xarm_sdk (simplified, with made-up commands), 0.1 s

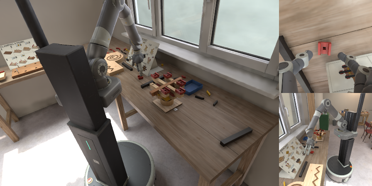R 582 24 72, 1 1 -100, 75 67 2, 66, tips 0 -46 176, 30 125 156, 0 44 178, -30 122 159. Base. Camera -518 -621 754, 69 43 -58, 45 -89 -11
arm.set_servo_cartesian([582.1, 23.8, 71.7, 179.1, 0.1, 131.7])
arm.set_gripper_position(370)
arm.move_thumb(0.0, -45.9, 176.2)
arm.move_index(30.3, 125.1, 156.4)
arm.move_middle(0.0, 43.6, 178.4)
arm.move_ring(-30.3, 122.0, 159.5)
base.move(0.0, 0.0, 0.0)

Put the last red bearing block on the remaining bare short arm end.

arm.set_servo_cartesian([581.2, 23.0, 48.9, 179.2, 0.0, 131.2])
arm.set_gripper_position(314)
arm.move_thumb(0.0, -41.5, 176.2)
arm.move_index(30.3, 125.9, 156.0)
arm.move_middle(0.0, 38.6, 178.4)
arm.move_ring(-30.3, 125.0, 156.4)
